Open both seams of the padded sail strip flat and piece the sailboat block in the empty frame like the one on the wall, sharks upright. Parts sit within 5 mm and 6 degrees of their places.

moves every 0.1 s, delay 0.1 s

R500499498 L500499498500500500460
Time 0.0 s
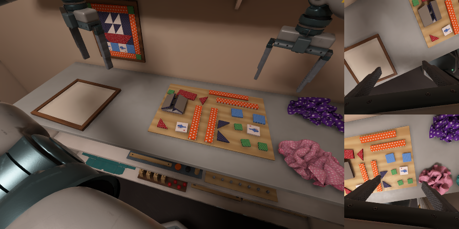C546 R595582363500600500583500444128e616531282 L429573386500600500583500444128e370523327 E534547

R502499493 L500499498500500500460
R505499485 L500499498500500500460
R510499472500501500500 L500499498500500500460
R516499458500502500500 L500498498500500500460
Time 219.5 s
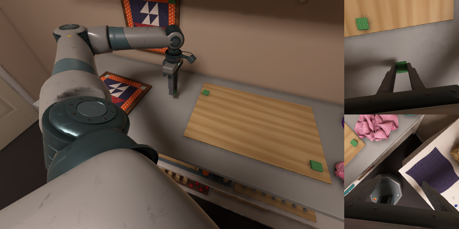C550 R635580219500600500532500405128e635539137 L496631400499600500462499408035e415557374 E552550

L426499538501503500500
L428499537
L436501533500503500500
L446504528
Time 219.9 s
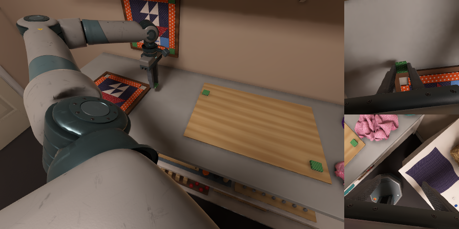C550 R635580219500600500532500405128e636539137 L471632413500600500459500409035e402549366 E552550

L461508519500502501500e489496492
L475510512501502501500e495500496
L488509505e498503499
L495507502
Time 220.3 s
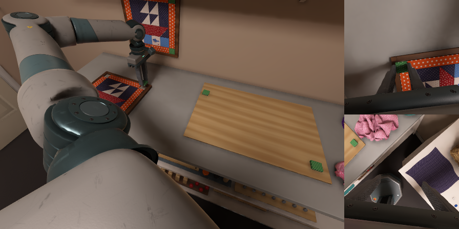C550 R635580219500600500532500405128e636539137 L461635419499600500457499410035e400548363 E552550

hold
L500502499
hold
hold
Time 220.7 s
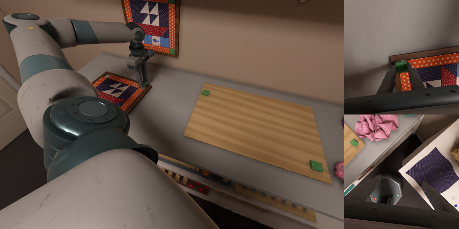C550 R635581219500600500532500405128e636539137 L460637419499600500457499410035e400548363 E552550

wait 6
L499502498
L498506498
L497508497
L497508498
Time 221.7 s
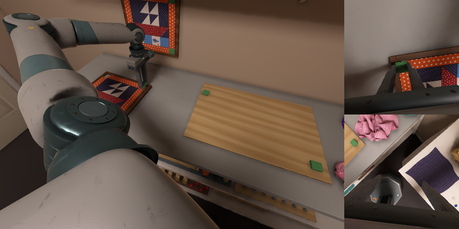C550 R635581219500600500532500405128e636539137 L460638419499600500457499410035e400549363 E552550

L496506498
L496505498
L497503498
L499503498
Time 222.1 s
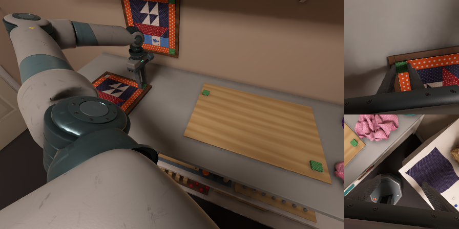C550 R635581219500600500532500405128e636539137 L459640419499600500457499410035e399548363 E552550

hold
L500501499500500500510
L500499499500499500509
hold
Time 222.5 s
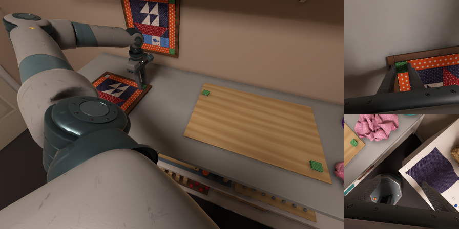C550 R635581219500600500532500405128e636539137 L459642418499600500457499410036e399548363 E552550

hold
hold
hold
L501491499
L505483499
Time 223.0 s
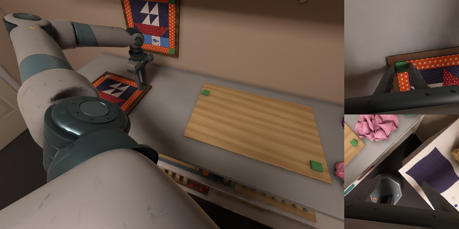C550 R635581219500600500532500405128e636539137 L459641418499600500458499409044e399548363 E552550

L520476497
L537476494
L557480492
L569485491500500500506
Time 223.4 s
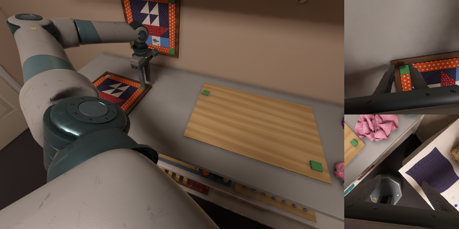C550 R635581219500600500532500405128e636539138 L469633417499600500458500409044e404551366 E552550

L576491490
L578495489
L579498489
L579499489
